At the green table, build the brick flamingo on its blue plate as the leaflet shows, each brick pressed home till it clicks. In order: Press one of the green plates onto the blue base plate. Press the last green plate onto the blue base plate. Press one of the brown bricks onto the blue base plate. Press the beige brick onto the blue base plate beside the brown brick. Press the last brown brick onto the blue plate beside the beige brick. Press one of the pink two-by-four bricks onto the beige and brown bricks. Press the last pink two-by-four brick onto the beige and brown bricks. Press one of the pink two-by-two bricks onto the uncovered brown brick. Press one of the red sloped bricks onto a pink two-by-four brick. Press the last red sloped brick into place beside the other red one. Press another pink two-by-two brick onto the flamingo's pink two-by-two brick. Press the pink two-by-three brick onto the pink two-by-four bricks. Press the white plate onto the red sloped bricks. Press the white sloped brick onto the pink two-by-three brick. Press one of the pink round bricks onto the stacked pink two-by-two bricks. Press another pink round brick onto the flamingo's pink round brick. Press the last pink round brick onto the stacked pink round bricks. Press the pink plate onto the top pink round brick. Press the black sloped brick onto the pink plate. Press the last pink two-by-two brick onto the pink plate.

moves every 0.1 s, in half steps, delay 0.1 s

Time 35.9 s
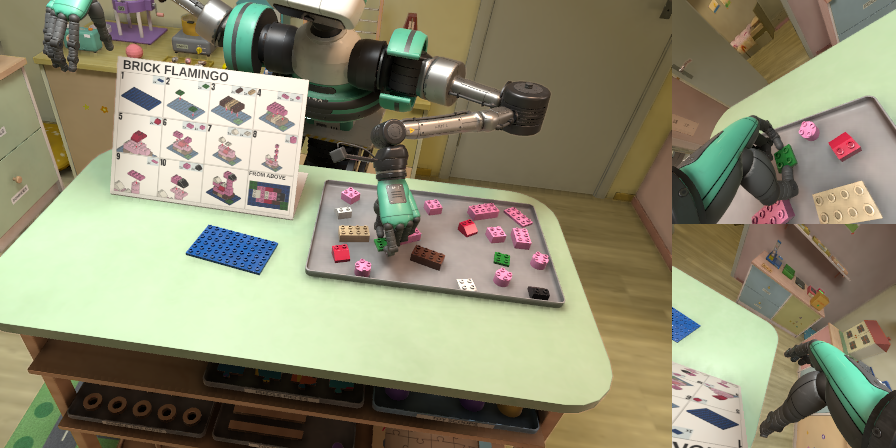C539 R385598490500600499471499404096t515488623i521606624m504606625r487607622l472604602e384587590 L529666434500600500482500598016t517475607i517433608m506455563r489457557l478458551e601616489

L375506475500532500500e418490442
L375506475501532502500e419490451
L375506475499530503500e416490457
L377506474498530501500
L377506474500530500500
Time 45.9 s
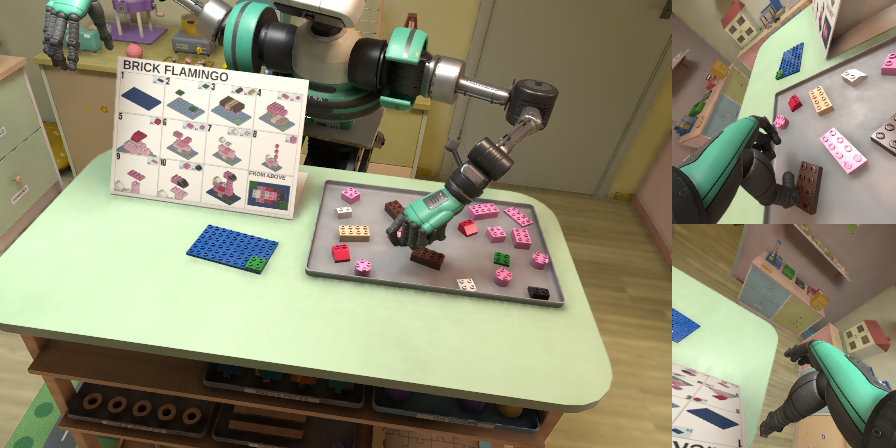C539 R385598490500600499471499404096t515488623i521606624m504606625r487607622l472604602e383586590 L557662434500600499598500522028t516483607i516423607m506456575r490459566l478461559e618620510

L637504513502550499500
L636506511502550499500
L633514511503550498500
L624522512504548500500
L596536508503536501500
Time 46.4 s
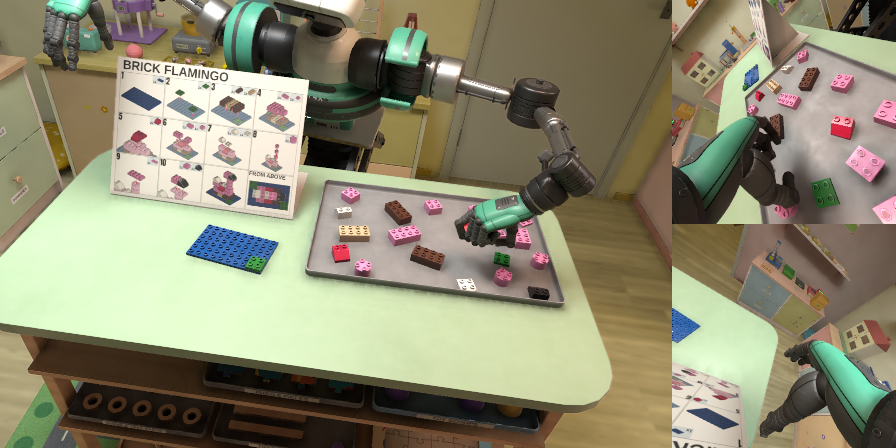C539 R385598490500600499471499404096t515488623i521606624m504606625r487607622l472604602e383586590 L591663437499600499598500479028t516483607i516423607m506456575r490459566l478461559e618620510

L564546506502524499500
L532536502
hold
hold
hold
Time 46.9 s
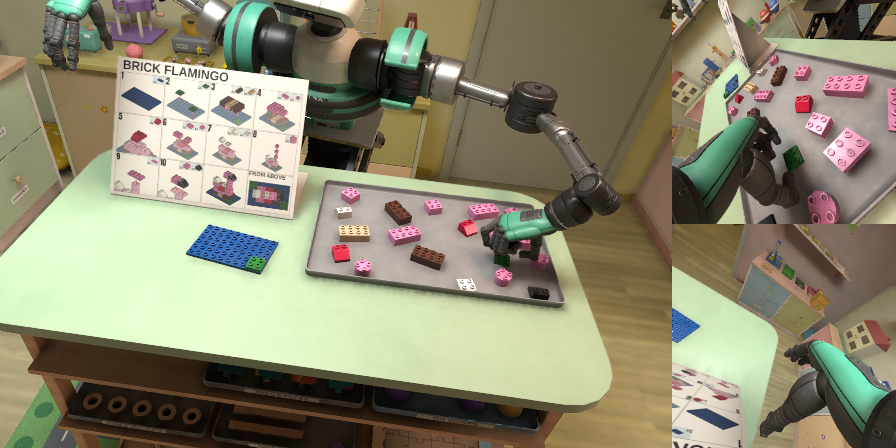C539 R385598490500600499471499404096t515488623i521606624m504606625r487607622l472604602e383586590 L599669439500600500595500469028t516483607i516423607m506456575r490459566l478461559e617621508

hold
L496506500500498500500
L492512502500496500500
L492522502
L497530499
L499534498
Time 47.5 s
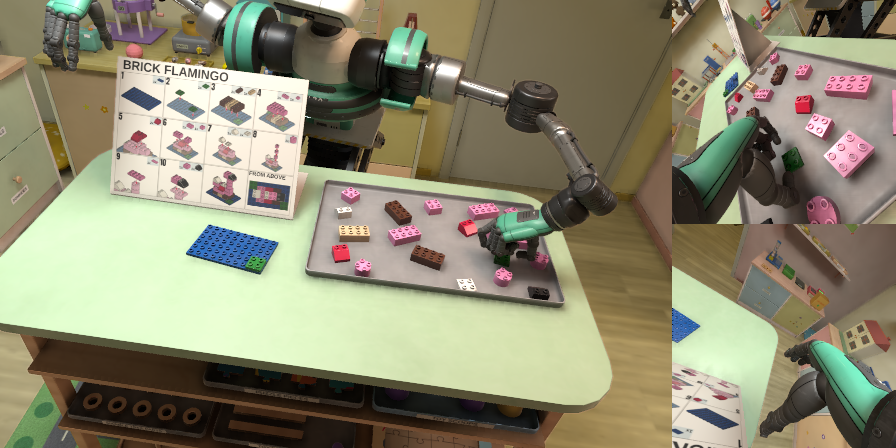C539 R385598491500600499471499404096t515488623i521606624m504606625r487607622l472604602e383586590 L598672439500600500596500470028t516483607i516423607m506456575r490459566l478461559e617621509

L501530497
L499520498
hold
hold
hold
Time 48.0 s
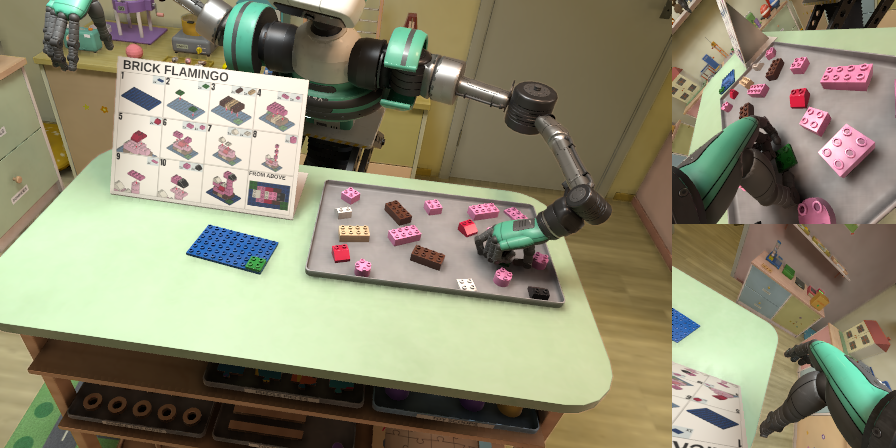C539 R385598491500600499471499404096t515488623i521606624m504606625r487607622l472604602e383586590 L598676439500600499596500471028t516483607i516424607m506456575r490459566l478461559e617622509

L499504498t501496500i500502501
L499500498t501494500i500505501
hold
Li501505500
Li501505500
Li501505500
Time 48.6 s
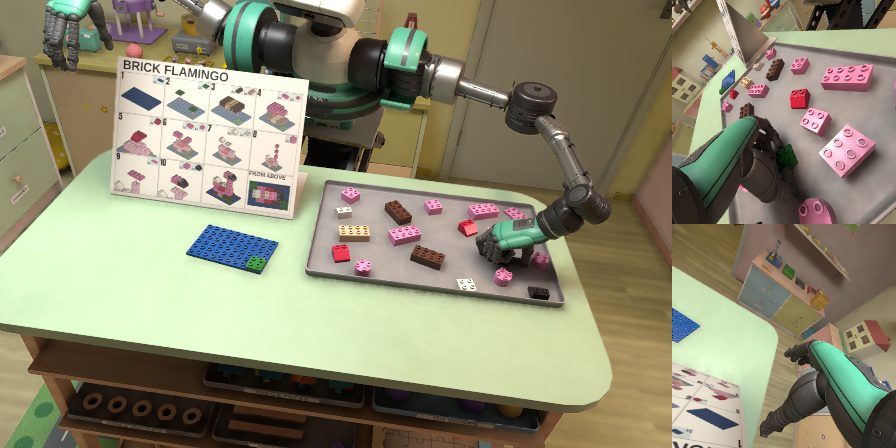C539 R385598490500600499471499404096t515488623i521606624m504606625r487607622l472604602e383586590 L598676439500600500596500471019t517477607i517430608m506456575r490459566l478461559e617622509

Lt500504500i501505500
Li500505500
Li500505500
Li501505500
Li501503500
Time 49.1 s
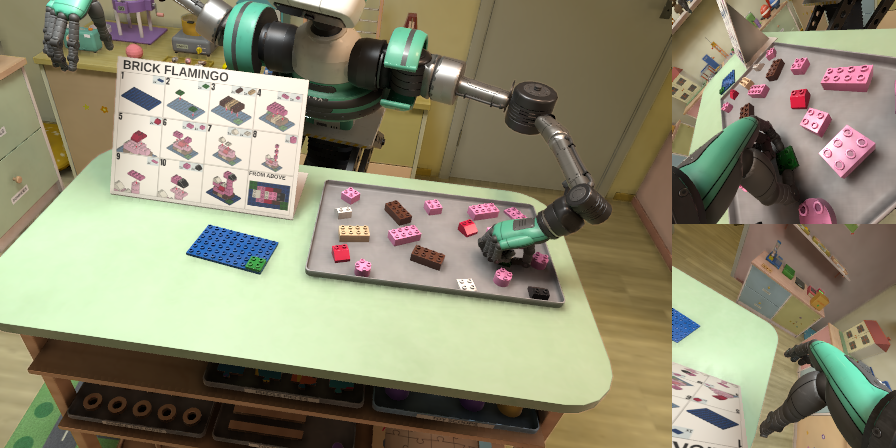C539 R385598490500600499471499404096t515488623i521606624m504606625r487607622l472604602e383586590 L598675439500600500596500471020t517481607i518437608m506456575r490459566l478461559e617622509

Lt500495499i500503498m500500499
Lt501491498i501506496m500500497r500500497l501499498
hold
Lt500493497i502509495m500500497r500500497l501500497
Li501511494m500500497r500500497l500500498
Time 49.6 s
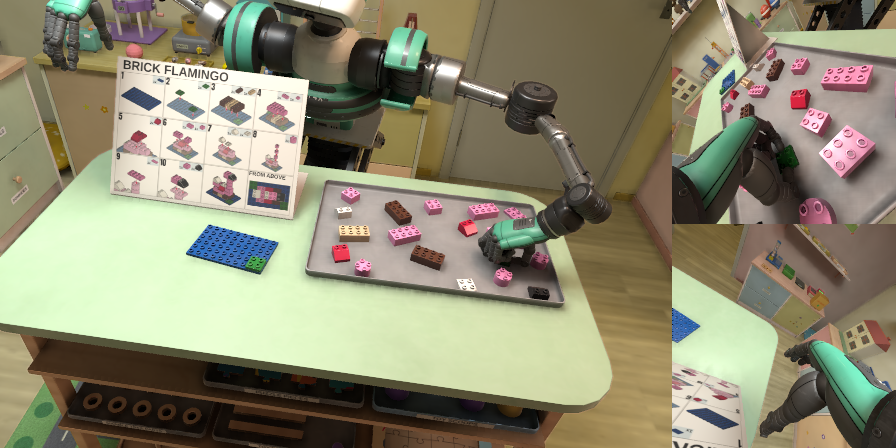C539 R385598490500600499471499404096t515488623i521606624m504606625r487607622l472604602e383586590 L598675439500600500596500471017t518477607i518435609m506456572r490459563l479460557e617622509

Lt499494497i502512494m500500497l500500498
Lt499493497m500500497r500500497l500500498
hold
L501504497t499493496m500500497r500499497l501499498
hold
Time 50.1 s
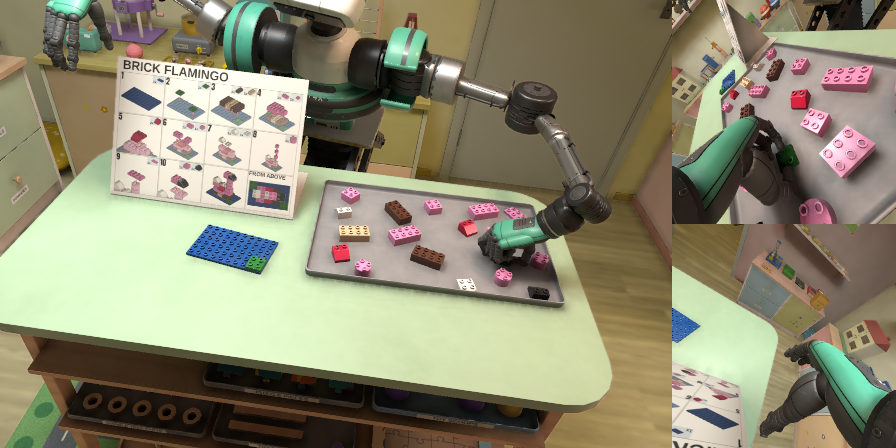C539 R385598491500600499471499404096t515488623i521606624m504606625r487607622l472604602e383586590 L598675439500600500596500471016t518476608i519435609m506456567r490460559l479461554e617622509

L501500497m500500497r500499498l500499498
L499480498
L492458498
L456454501m500499498r499499499l500499499
L413466503
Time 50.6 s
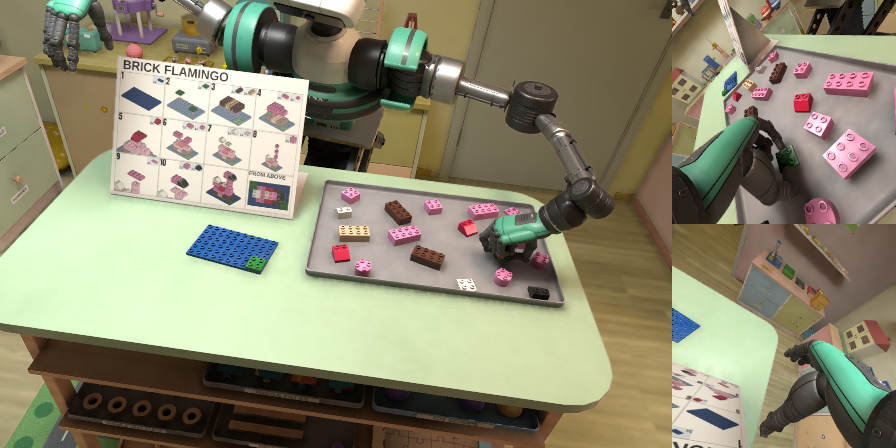C539 R385598490500600499471499404096t515488623i521606624m504606625r487607622l472604602e383586590 L598671439500600500596500470016t518476608i519435609m506456564r490458557l479459552e617621509

L382484506
L372496505
L369502507
L368504505
L368506505e481496469
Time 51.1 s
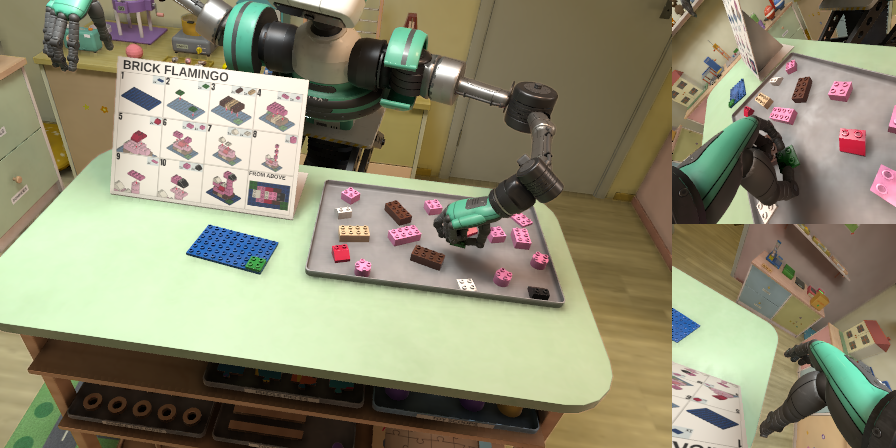C539 R385598490500600499471499404096t515488623i521606624m504606625r487607622l472604602e383586590 L566666441500600500596500470016t518476608i519435609m506455562r490458556l478458551e615622506

L368506505e474496462
L369504507
L369504507
L369504507
L368506505
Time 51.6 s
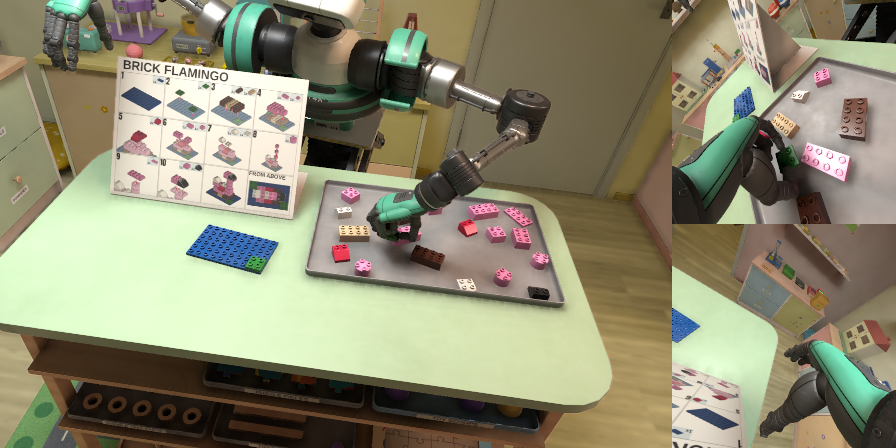C539 R385598490500600499471499404096t515488623i521606624m504606625r487607622l472604602e384587590 L532666443500600500595500470016t518476608i519435609m506455562r490458556l478458551e605622493

L368506505e436498445
L368506505e430496446
L368504505498500501500e422496449
L369506507e417500452
L368504505e408496455
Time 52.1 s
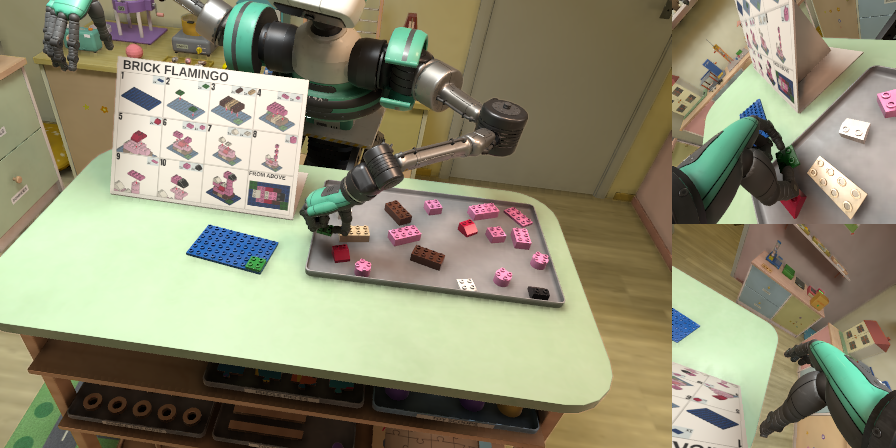C539 R385598490500600499471499404096t515488623i521606624m504606625r487607622l472604602e384586590 L498666445500600500595500470016t518476608i519435609m506455562r490458556l478458551e586622479

L369506504e402496461
L368504503498502501500e397494469
L369504504e389494476
L369504504e386494485
L376506503e389494495
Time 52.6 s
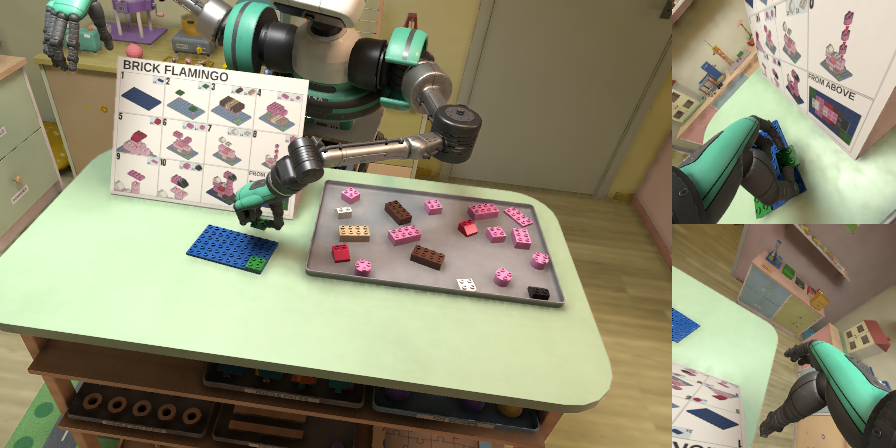C539 R385598490500600499471499404096t515488623i521606624m504606625r487607622l472604602e384586590 L464667447501600500595500469016t518476608i519435609m506455562r490458556l478458551e557622472

L401516502e407500500
L430526500e435506504
L464522498e470504504
hold
hold
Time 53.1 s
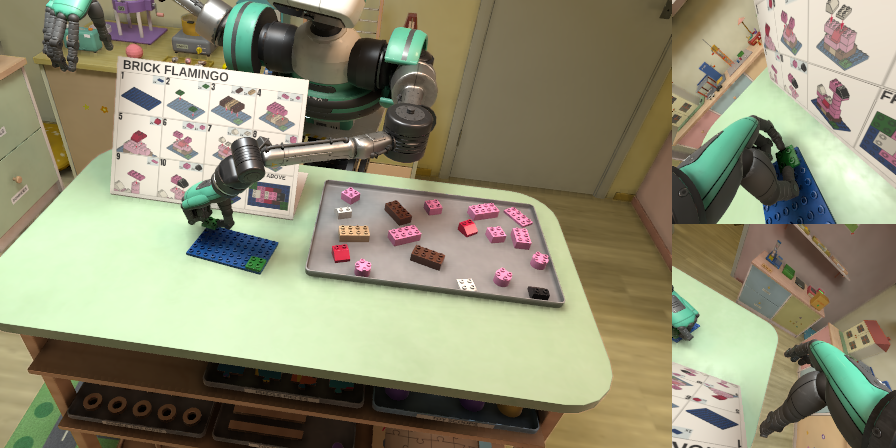C539 R385598490500600499471499404096t515488623i521606624m504606625r487607622l472604602e383586590 L445670448500600500595499469016t518476608i519435609m506455562r490458556l478458551e542623472

hold
L500504496
hold
hold
hold
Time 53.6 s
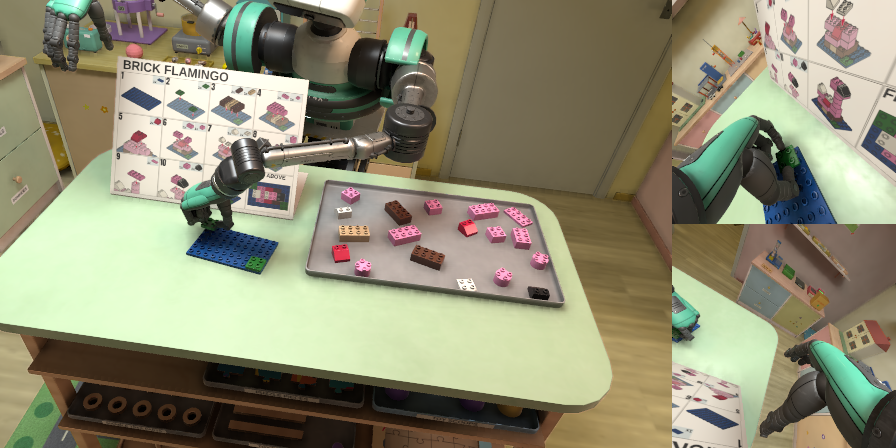C539 R385598490500600499471499404096t515488623i521606624m504606625r487607622l472604602e384586590 L445670448500600499595500469016t518476608i519435609m506455562r490458556l478458551e542623472

L497504499502494499500
L496508500503490501500
L497514499
L500520500500498500500
L499520498
L499516498
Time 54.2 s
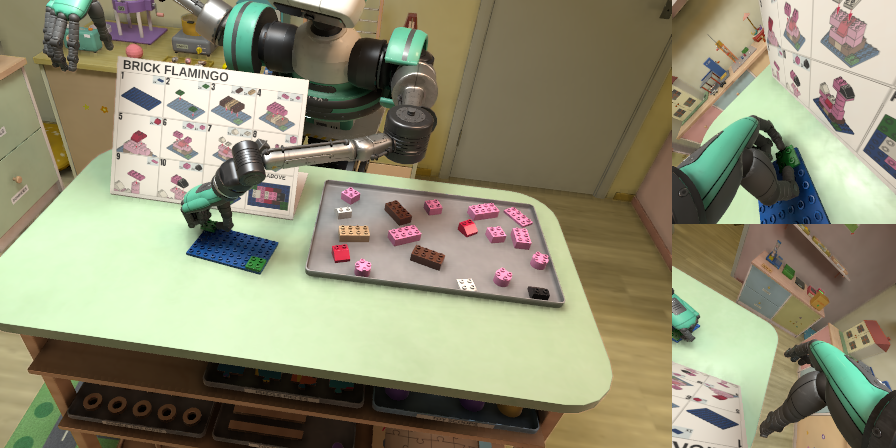C539 R385598490500600499471499404096t515488623i521606624m504606625r487607622l472604602e383586590 L445672448500600500596500474016t518476608i519435609m506455562r490458556l478458551e543624472

L499512498
hold
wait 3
L501504497
L501498497
L502498499
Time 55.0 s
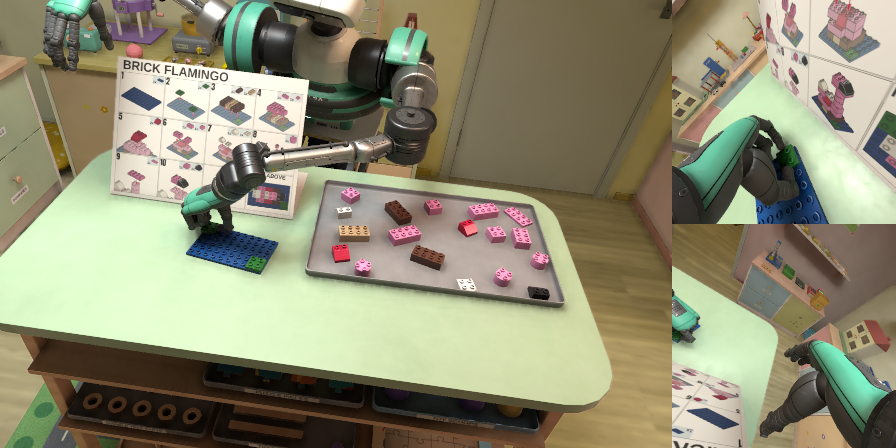C539 R385598490500600499471499404096t515488623i521606624m504606625r487607622l472604602e383586590 L445673448500600500596500474016t518476608i519435609m506455562r490458556l478458551e543625472

hold
L500506500
L499512498
L499512498
hold
